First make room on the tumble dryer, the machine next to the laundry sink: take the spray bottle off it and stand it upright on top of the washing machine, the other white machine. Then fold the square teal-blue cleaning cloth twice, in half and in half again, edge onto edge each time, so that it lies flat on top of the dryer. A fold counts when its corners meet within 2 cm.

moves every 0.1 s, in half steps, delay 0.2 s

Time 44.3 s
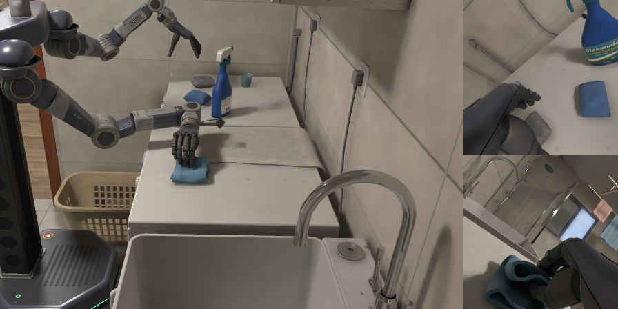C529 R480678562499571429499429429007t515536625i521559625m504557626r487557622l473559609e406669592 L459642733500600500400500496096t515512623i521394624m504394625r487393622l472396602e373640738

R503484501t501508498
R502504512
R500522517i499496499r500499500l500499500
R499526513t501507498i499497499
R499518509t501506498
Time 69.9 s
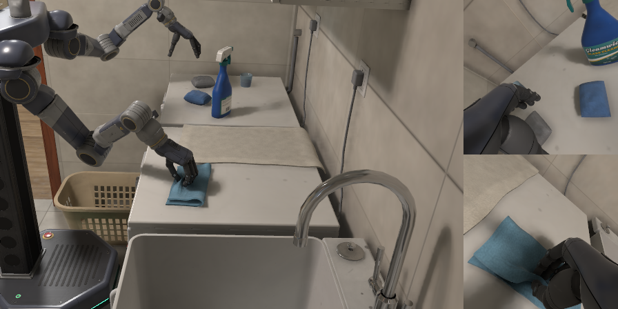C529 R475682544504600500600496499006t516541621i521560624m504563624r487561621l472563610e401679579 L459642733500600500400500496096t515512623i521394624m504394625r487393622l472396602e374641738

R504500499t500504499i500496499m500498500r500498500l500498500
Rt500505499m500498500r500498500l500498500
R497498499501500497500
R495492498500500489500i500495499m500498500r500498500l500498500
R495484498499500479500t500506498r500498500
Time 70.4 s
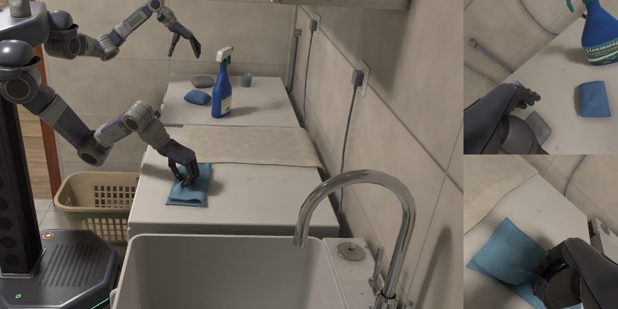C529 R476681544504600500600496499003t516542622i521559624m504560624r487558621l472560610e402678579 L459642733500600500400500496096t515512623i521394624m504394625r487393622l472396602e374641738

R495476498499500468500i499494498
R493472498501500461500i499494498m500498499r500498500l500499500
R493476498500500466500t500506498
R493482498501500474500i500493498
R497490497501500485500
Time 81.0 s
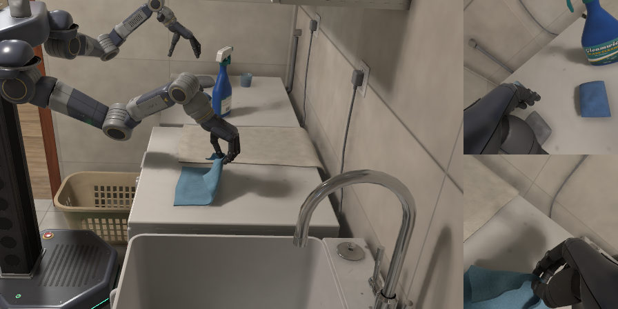C529 R506661544500600500600500497001t516542623i521558625m504556624r487552622l473554610e424651574 L459642733500600500400500496096t515512623i521394624m504394625r487393622l472396602e373641738

R545546494501500508500
R551558494501502508500
R543560495500502506500
R531554497500500504500
R517542500
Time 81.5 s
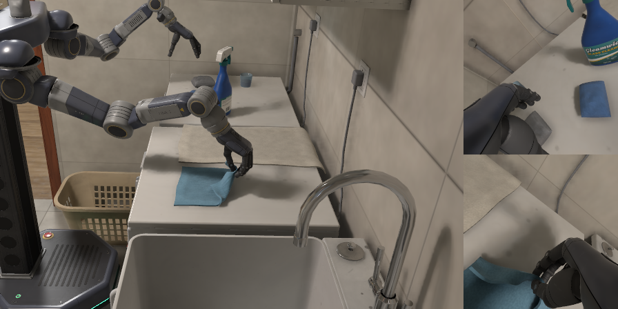C529 R515671543494600501600506497001t516542623i521558625m504556624r487552622l473554610e426647569 L459642733500600500400500496096t515512623i521394624m504394625r487393622l472396602e373641738

R504526499
R497514499
hold
hold
hold
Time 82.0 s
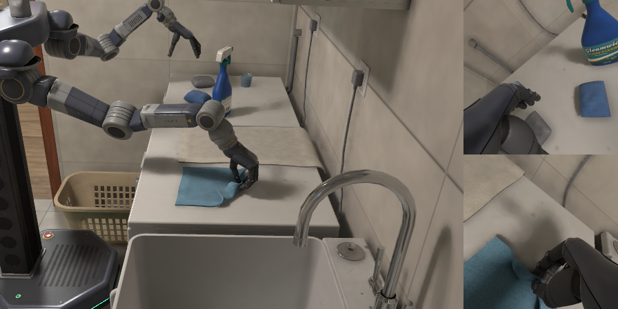C529 R520681543492600500600508497001t516542623i521558625m504556624r487552622l473554610e427646565 L459642733500600500400500496096t515512623i521394624m504394625r487393622l472396602e373641738

R500498500t500506497i499494498m500501500r500502500l499502500
R500496500t499493500i500505500m500509501r500510501l499508501
R500494500t499479501i500516500m500518501r500521501l499520501
Rt499475502i500520500m500519501r501518500l500519500
R499496498t500479501i500516500m500514500
R497496499t500490500r500509499l501509499
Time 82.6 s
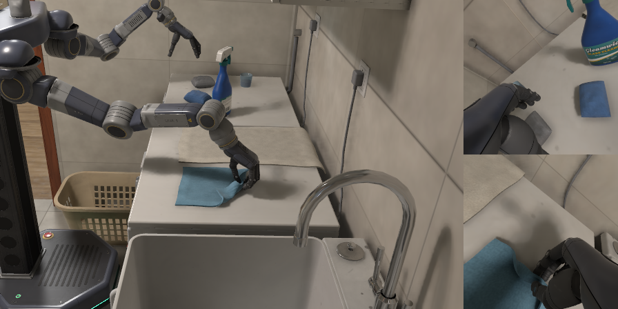C529 R520681543492600500600508497013t515535623i521563625m504564625r487562622l472563611e427646565 L459642733500600500400500496096t515512623i521394624m504394625r487393622l472396602e373641738

R496486500i500502500l501506499
R494476500501500497500t500499500
R492464501500500496500
R488458502500500494500l500501500e502496516
R490462502
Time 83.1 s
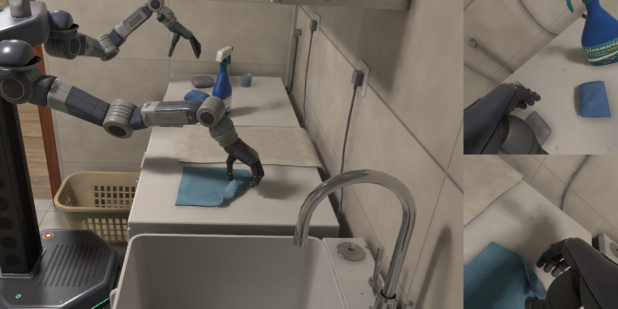C529 R520678543493600501600507497048t515515624i521578625m504578625r488578621l473580609e427645566 L459642733500600500400500496096t515512623i521394624m504394625r487393622l472396602e373641738

R492474501501500497500
R495486498499500498500
hold
hold
hold
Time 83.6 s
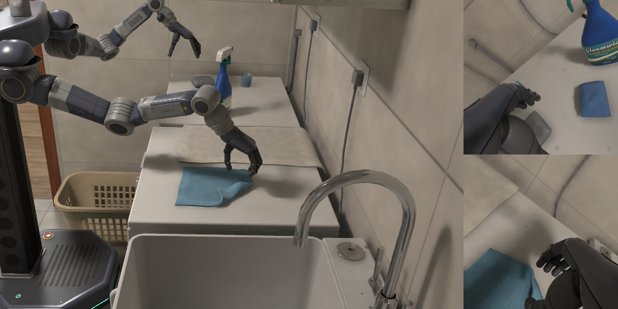C529 R518669544496600500600504497048t515515624i521578625m504578625r487579621l473581609e427645569 L459642733500600500400500496096t515512623i521394624m504394625r487393622l472396602e373641738

R497498499
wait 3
R482500485500506487500
R464504471496512472500
R448510464494516462500
R443514457494520455500
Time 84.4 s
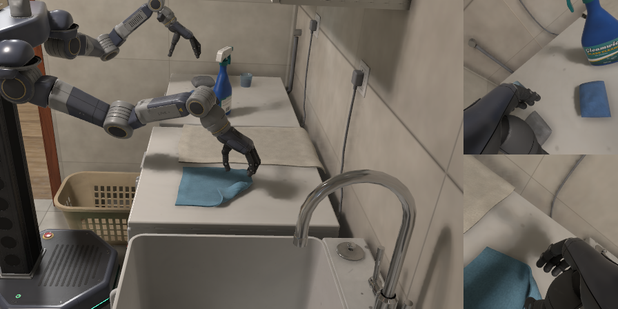C529 R516670542503600499600497493048t515515624i521578625m504578625r487579621l473581609e426648570 L459643733500600500400500496096t515512623i521394624m504394625r487393622l472396602e373641738

R454526455493522453500
R468538461494518460500
R486536475497512475500
R500526489498506490500
R512512498
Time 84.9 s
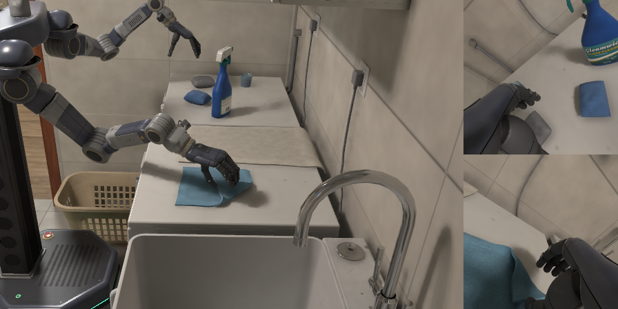C529 R507676531540591490588459478048t515515624i521578625m504578625r487579621l473581609e407674577 L458642733500600500400500496096t515512623i521394624m504394625r487393622l472396602e373640738

R518498497
R520480490
R520472484501502502500
R523470475501506504500
R527472471501506504500
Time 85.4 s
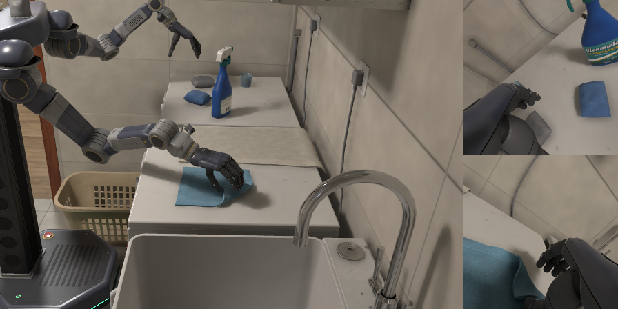C529 R511676529542590489587457477048t515515624i521578625m504578625r487579621l473581609e407674577 L459643733500600500400500496096t515512623i521394624m504394625r487393622l472396602e373641738

R532480467501506504500
R535488463501508504500e538458482
R537498463501508504500e535458480
R534502466501506504500
R523490481501504504500
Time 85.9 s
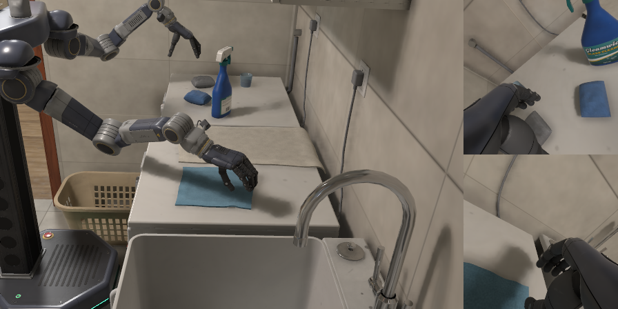C529 R520671521537592488587461471048t515515624i521578625m504578625r487579621l473581609e417664572 L459643733500600500400500496096t515512623i521394624m504394625r487393622l472396602e373641738

R509474501502500506500
R497474537504490516500
R492484569506478528500
R492496586508470538500
R492504588506468540500
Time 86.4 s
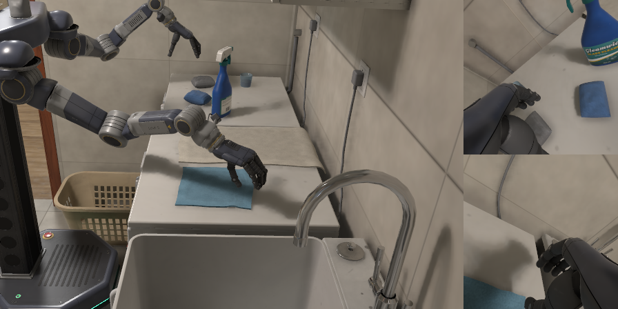C529 R524667523527596491592471473048t515515624i521578625m504578625r487579621l473581609e423655569 L459642733500600500400500496096t515512623i521394624m504394625r487393622l472396602e374641738

R493508577507472536500
R493510560506478528500
R495504532506488515500
R496500508
hold
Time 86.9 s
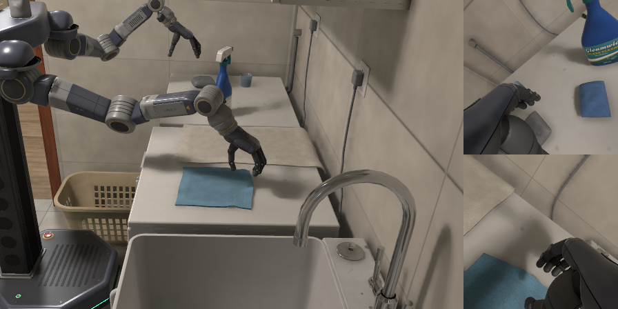C529 R521669544497600499600503497048t515515624i521578625m504578625r487579621l473581609e428643569 L459643733500600500400500496096t515512623i521394624m504394625r487393622l472396602e374641738

hold
R501510497500498500500
R504524499
R507538497499498498500
R509548497499498498500
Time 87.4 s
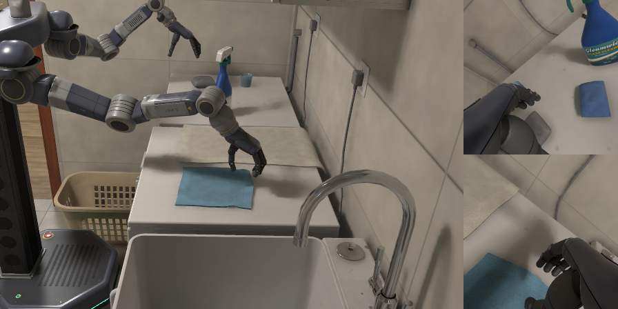C529 R522671544496600500600504498048t515515624i521578625m504578625r487579621l473581609e429642568 L459642733500600500400500496096t515512623i521394624m504394625r487393622l472396602e373641738

R505544496
R499534498500498500500
R497522499
R497514499
R497508499
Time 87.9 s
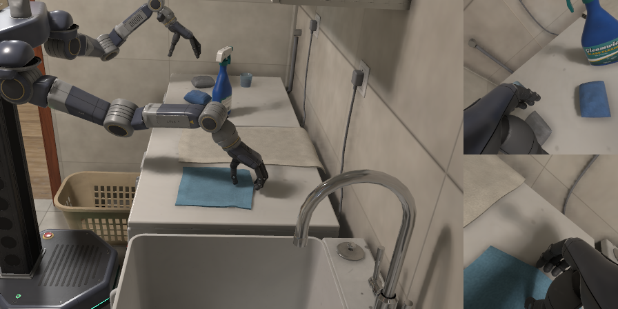C529 R524682544496600500600504500048t515515624i521578625m504578625r487579621l473581609e428645566 L459642733500600500400500496096t515512623i521394624m504394625r487393622l472396602e373641738

hold
hold
Rt500504500i500496500m500496500r500496500l500496500
Rt500505500i500495500r500495500
Rm500496500r500495500l500496500
Rt500504500i500495500m500496500r500495500l500495500
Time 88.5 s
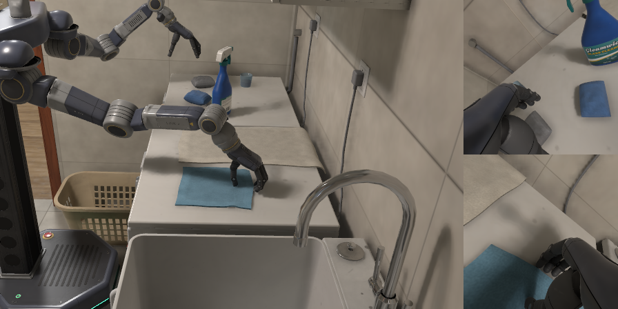C529 R524683544497600500600503500046t515516624i521577625m504577625r487577621l473579609e427645566 L459642733500600500400500496096t515512623i521394624m504394625r487393622l472396602e374641738

Rt500504500i500496500m500496500r500495500
Rt500504500i500496500m500496500r500495500l500495500
Rt500504500i500496500m500496500r500495500l500495500
Rt500505500i500496500m500496500r500495500l500495500
Rt500505500i500496500m500496500r500495500l500495500
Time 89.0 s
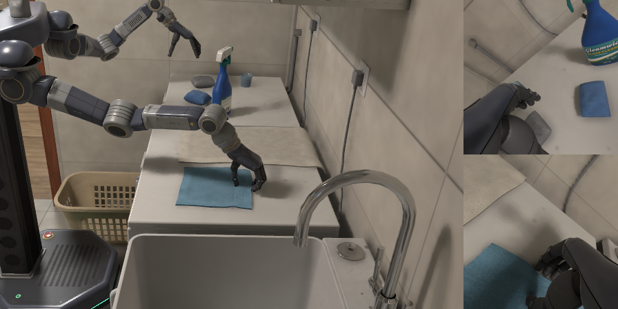C529 R524683544496600500600504499037t515519624i521571625m504571625r488570622l473573609e427645566 L458642733500600500400500496096t515512623i521394624m504394625r487393622l472396602e374641738

Rt500505500i500495500m500496500r500495500l500495500
Rt500506500i500495500m500496500r500495500l500495500
Rt500506500i500495500m500496500r500495500l500495500
R497506499t500507500i500495500m500496500r500495500l500495500
Rt500507500i500495500m500496500r500495500l500495500
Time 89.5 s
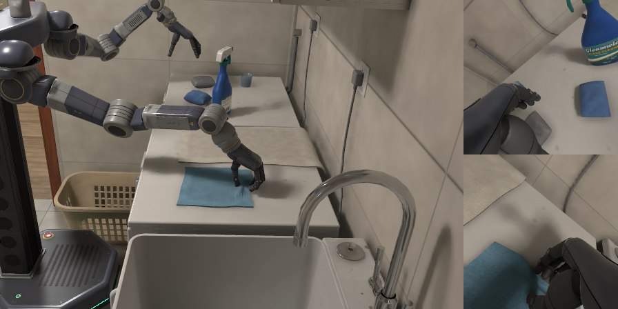C529 R524683544496600500600504499028t515522625i521565625m504565625r488562622l473565609e427645566 L458642733500600500400500496096t515512623i521394624m504394625r487393622l472396602e374641738

Rt500508500i500494500m500496501r500495500l500495500
Rt500508499i500494499m500495500r500495500l500495500
Rt501509499i500494500m500495500r500495500l500495500
Rt501503499i500494499m500494499r500495500l500494500
Ri500495500m500495500r500495500l500494500
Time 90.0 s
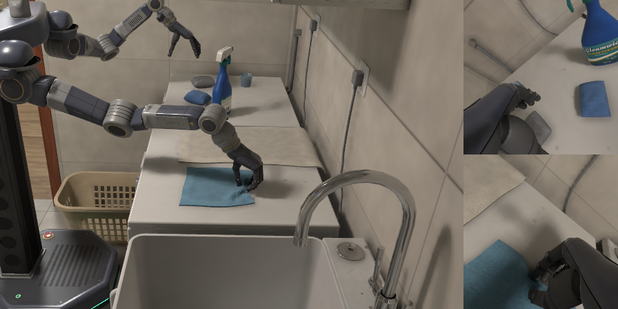C529 R524683544496600500600504499014t514529625i521557625m504559626r487554622l472557609e427645566 L458642733500600500400500496096t515512623i521394624m504394625r487393622l472396602e374641738

Ri500494500m500495500r500495500l500495500
Ri500494500m500495500
Ri500494499m500494500
Ri500495498m500494499
Rt501508499i500496499m500498499
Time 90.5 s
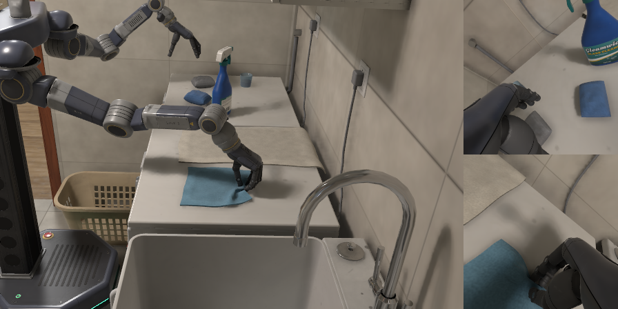C529 R524683544497600500600503499007t515529624i521551626m504552626r487547622l472550609e427645566 L459642733500600500400500496096t515512623i521394624m504394625r487393622l472396602e374641738

Rt501514497i499493498m500498498
Rt502518495i499491496m500497497
Rt502518495
Rt502518495i499492497m501496498
hold
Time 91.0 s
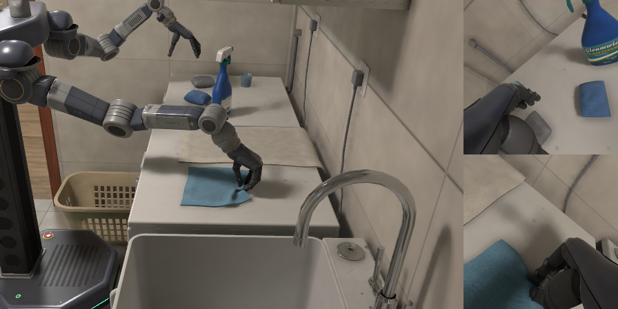C529 R524683544497600500600503499002t515531625i521547625m504549625r487547622l472549609e427645566 L458642733500600500400500496096t515512623i521394624m504394625r487393622l472396602e374641738

hold
R494502500501500491500t502518495i498492497
R490498502500500483500e484538532
R483488500500500472500i499491496m500496498e472554545
R477480500501500461500
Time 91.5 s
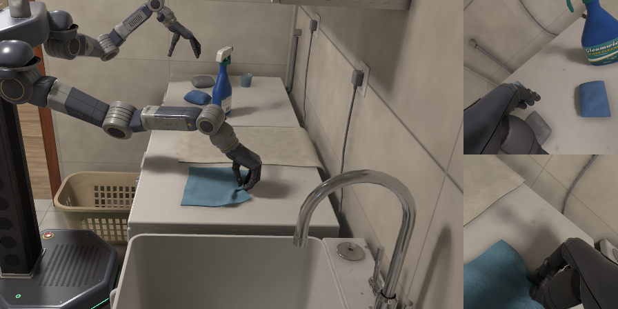C529 R523682544501600500600499499002t514532625i521549625m504549625r487547622l472549609e427647567 L459642733500600500400500496096t515512623i521394624m504394625r487393622l472396602e374641738

R470476499500500453500
R468476499498500449500
R465480498500500449500
R463486499500500449500
R459488498500500453500
